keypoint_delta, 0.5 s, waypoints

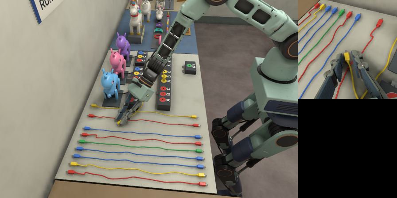R -114 723 619, -55 71 -44, -63 0 78, 24. Base. Camera 749, 0 70 72, 100 -1 0

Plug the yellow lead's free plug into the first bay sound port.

R500505499486501519516501482 B500500500
